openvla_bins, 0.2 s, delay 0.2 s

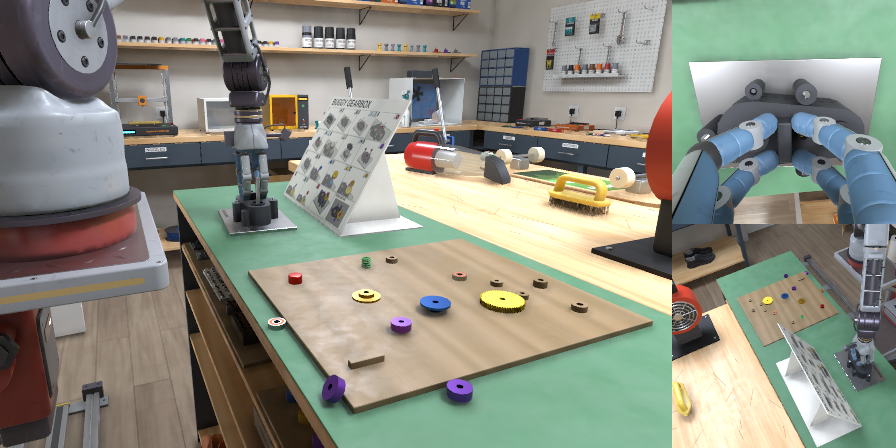R -184 -71 1077, 1 96 27, 34 25 -91, 11, tips 18 -12 147, 18 14 147, -18 14 146, -18 -13 146. Base. Camera 289, 0 -96 -27

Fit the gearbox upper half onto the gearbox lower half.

128 128 128 128 128 128 62 128 125 128 128 129 128 128 130 128 128 125 128 128 128 128
